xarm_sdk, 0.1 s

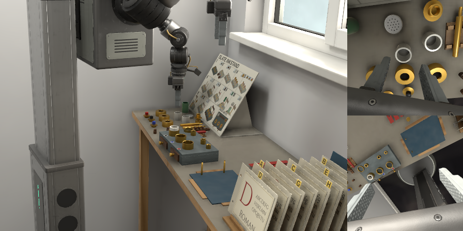R 381 -135 457, 0 0 -100, -45 -89 0, 110. L 546 416 85, 0 0 -100, -52 -85 0, 50. Base. Camera -502 -1456 701, 46 84 -30, 88 -47 3
right.set_servo_cartesian([380.7, -135.4, 456.7, -179.8, -0.2, -27.0])
right.set_gripper_position(850)
left.set_servo_cartesian([545.8, 415.7, 85.4, 179.9, -0.2, -31.6])
left.set_gripper_position(384)
base.move(0.0, 0.0, 0.0)

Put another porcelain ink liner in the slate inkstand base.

right.set_servo_cartesian([380.5, -135.7, 456.6, -179.8, -0.1, -27.0])
left.set_servo_cartesian([548.5, 418.3, 77.1, 180.2, -0.3, -31.6])
